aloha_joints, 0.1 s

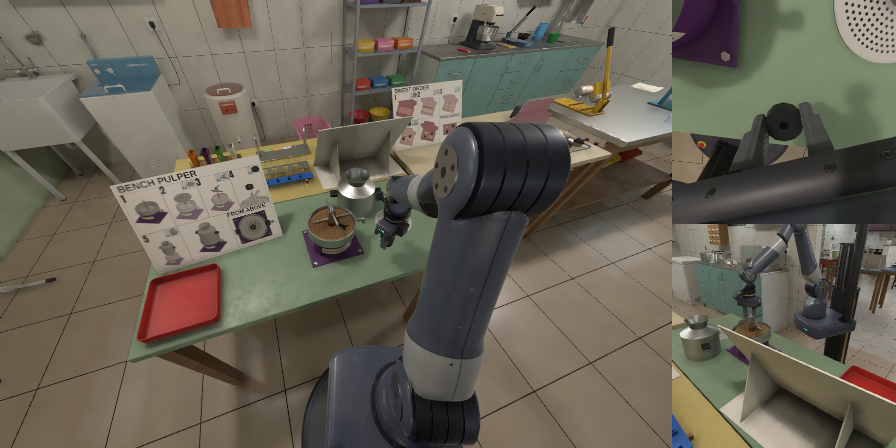R joints -1 32 96 0 51 -46, 476 8 80, 2 -1 -100, 74 -68 2, 34. Torso joints 431. Camera 19 157 675, 66 3 -75, 5 -100 0
[-0.023, 0.550, 1.679, -0.009, 0.896, -0.799, 0.31, 0.431]

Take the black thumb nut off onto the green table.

[-0.005, 0.639, 1.713, -0.012, 0.774, -0.735, 0.20, 0.431]
